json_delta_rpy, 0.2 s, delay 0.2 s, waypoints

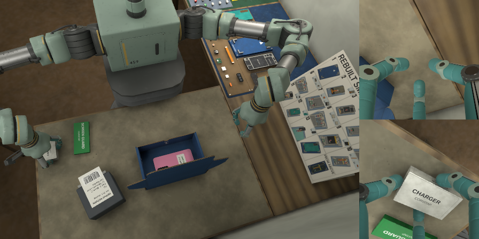R 344 -428 868, 0 0 -100, -100 1 0, 54, tips 0 -34 146, 31 17 146, -31 17 146. L 469 281 974, 6 -4 -100, 0 100 -4, 33, tips 0 24 146, 21 -12 147, -21 -12 146. Base. Camera 710 -94 1769, -38 18 -91, 29 96 7

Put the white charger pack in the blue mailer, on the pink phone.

{"right": {"position": {"x": -0.3, "y": -0.1, "z": 16.5}, "grip": 0.26, "thumb": {"thumb_x": 0.0, "thumb_y": 8.0, "thumb_z": -2.3}, "index": {"index_x": -12.7, "index_y": -6.2, "index_z": -3.4}, "middle": {"middle_x": 13.3, "middle_y": -5.6, "middle_z": -4.1}}, "left": {"position": {"x": -0.1, "y": 0.6, "z": -0.1}, "rotation": {"roll": -0.3, "pitch": -0.2, "yaw": 0.3}, "index": {"index_x": -0.2, "index_y": 0.0, "index_z": 0.0}, "middle": {"middle_x": -0.4, "middle_y": 0.1, "middle_z": 0.1}}, "base": {"forward": 0.2, "left": 0.0, "turn_left": 0.0}}
